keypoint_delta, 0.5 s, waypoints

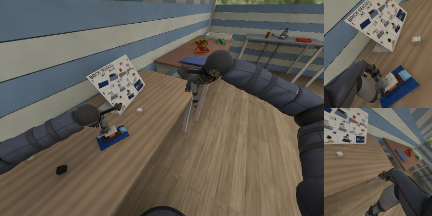R 137 319 433, 0 100 0, -11 0 99, 96, tips 15 -12 123, 21 106 124, 4 106 125, -13 107 122, -28 104 102. L -293 468 364, 0 100 0, 54 0 -84, 28, tips 15 -22 124, 24 -69 125, 6 -62 125, -10 -40 66, -21 -39 60. Base. Camera 561, 0 67 74, 100 0 0

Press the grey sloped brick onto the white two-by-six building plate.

R500500500 L495500499493500501503499497t500500500i500499500m500509500r500500500l500500500 B500500500
